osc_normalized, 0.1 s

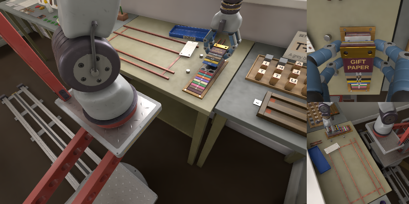R 734 -173 848, 0 0 -100, 1 -100 0, 52, tips 19 -34 146, 18 34 146, -18 34 146, -18 -33 146. Base. Camera 174 -321 1225, 43 44 -78, 60 -79 -11

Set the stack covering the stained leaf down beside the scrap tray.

[0.003, 0.009, 0.037, 0.000, 0.000, 0.000, 0.42, 0.000, 0.000, 0.000, 0.000, 0.000, 0.000, 0.000, 0.000, 0.000, 0.000, 0.000, 0.000, 0.000, 0.000, 0.000]
